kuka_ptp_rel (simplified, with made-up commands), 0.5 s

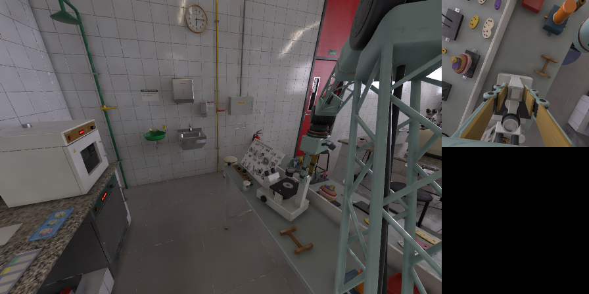R joints 42 25 101 0 54 -58, 569 -480 264, 0 1 -100, -27 96 0, 49. Torso joints 65. Base. Camera 68 180 713, 88 -30 -37, -32 -95 0

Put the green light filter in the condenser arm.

PTP_REL {A1 -1.39, A2 -1.76, A3 -2.06, A4 -1.26, A5 2.53, A6 3.03}
GRIP(51.6)
